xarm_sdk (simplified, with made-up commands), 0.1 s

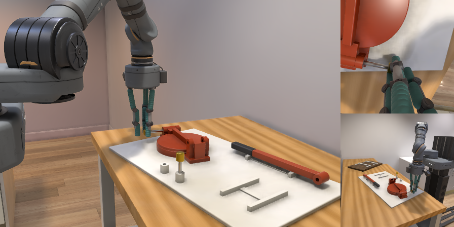R 476 296 44, 0 0 -100, -53 -85 0, 21. Base. Camera 183 -650 353, 36 90 -25, 93 -37 0
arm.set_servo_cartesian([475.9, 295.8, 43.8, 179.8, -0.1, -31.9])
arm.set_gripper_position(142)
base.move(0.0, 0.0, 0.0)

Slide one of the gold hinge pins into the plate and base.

arm.set_servo_cartesian([482.3, 295.3, 44.3, 180.4, -0.6, -31.9])
arm.set_gripper_position(79)
base.move(0.1, 0.0, 0.0)
